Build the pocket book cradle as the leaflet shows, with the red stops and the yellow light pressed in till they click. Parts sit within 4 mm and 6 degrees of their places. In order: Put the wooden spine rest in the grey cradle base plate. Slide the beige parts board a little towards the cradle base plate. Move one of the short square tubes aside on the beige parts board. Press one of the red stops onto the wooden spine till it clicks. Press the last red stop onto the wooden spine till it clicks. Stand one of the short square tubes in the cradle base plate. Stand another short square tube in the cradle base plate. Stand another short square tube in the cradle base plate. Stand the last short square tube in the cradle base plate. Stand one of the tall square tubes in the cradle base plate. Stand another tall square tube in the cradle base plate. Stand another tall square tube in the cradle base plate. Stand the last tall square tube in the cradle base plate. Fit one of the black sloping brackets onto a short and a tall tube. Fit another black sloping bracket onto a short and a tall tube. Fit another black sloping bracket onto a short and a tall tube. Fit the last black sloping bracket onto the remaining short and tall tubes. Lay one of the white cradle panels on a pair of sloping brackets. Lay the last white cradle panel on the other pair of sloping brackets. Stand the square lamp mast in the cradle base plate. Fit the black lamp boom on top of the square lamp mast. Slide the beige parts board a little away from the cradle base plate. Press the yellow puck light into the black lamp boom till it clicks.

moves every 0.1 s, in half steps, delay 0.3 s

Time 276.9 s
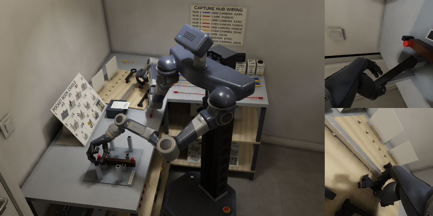C536 R447799738509597525406500533006t515536625i524557626m508556626r490543556l478542551e474783653 L402779524486569429598501482031t515476624i524430626m506431625r490460562l479460556e494743503

R466464409516480519500 L504414497t500503500i500497500l500500501
R465462405516480521500 L504400499e487450498
R465464405516478521500 L504394501e484444503
R463464405516478519500 L506390497506498501500l501500501e486442503
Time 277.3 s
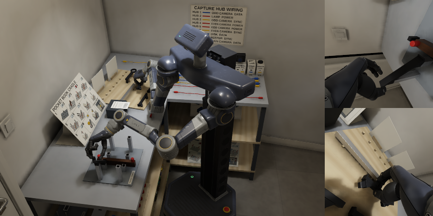C536 R443796730501595530404493527006t515536625i524557626m508556626r490543556l478542551e477788644 L402772524486569429598501482033t515477624i524429625m507429625r490459565l478460558e494740502

R463464405516478519500 L507392493515496501500
R463464405516480521500 L508406486523494502500l501501501
R465464405516480521500 L510428480531492500500
R463464405516478521500 L512442477535490499500
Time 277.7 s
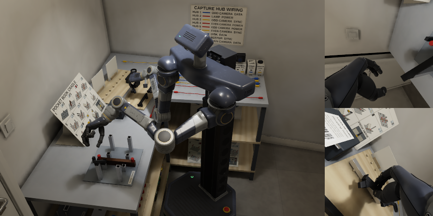C536 R433787707480588542404475507006t515536625i524557626m508556626r490543556l478542551e486793629 L403748523486571431598502483038t515479624i524427626m507426625r490459566l478460559e491729502

R464464407516478521500 L510450478537490501500
R466466407516478521500 L510452480537490501500
R466466407518478521500 L512454479535490499500
R468466406518478519500 L512454477535490501500
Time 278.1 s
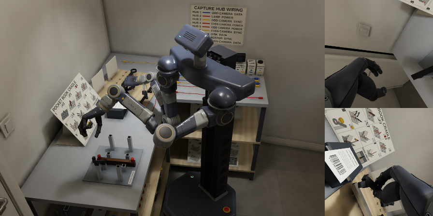C536 R423779687460578548409461488006t516536625i524557626m508556626r490543556l478542551e500794617 L404731520490584447599505489038t515479624i524427626m507426625r490459566l479461560e491721501

R469468404516478519500 L512456475535490501500
R473470401516478519500 L512458477535490501500
R477472401518478519500e546484495 L512462479535490499500e508478490
R479472400518476519500e539484503 L512466477536490499500
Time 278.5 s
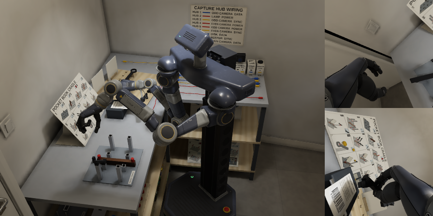C536 R414771666442564550419451468006t516536625i524557626m508556626r490543556l478542551e515791610 L406722517493595471600507498038t515479624i524427626m507426625r490459566l479461560e492718499

R483476399518476519500e535486514 L512472477537488501500
R486478399518476517500e530490521 L512478477535490501500
R488480398517476515500e519494525 L512484477535490499500
R492480396517474515500e512496528 L510488480535490499500
